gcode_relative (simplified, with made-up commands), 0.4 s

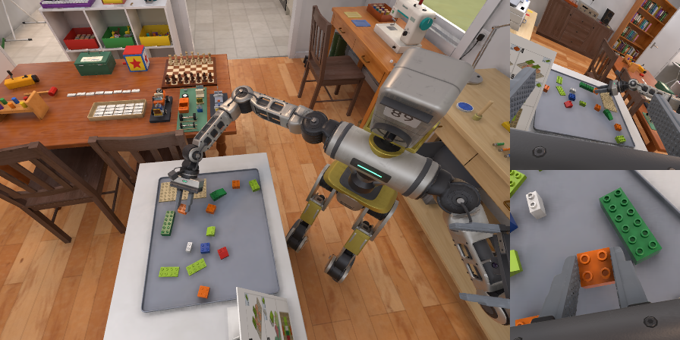R 482 -488 63, 66 25 -71, 36 -93 0, 30. L 329 213 431, 49 -87 -7, -81 -49 32, 110. Base. Camera 676 -11 869, -49 -36 -79, -61 79 2

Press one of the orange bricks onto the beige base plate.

T1 G91 G1 X-49.9 Y-33.5 Z-2.9 A0.5 B0.0 C16.2 S20.6
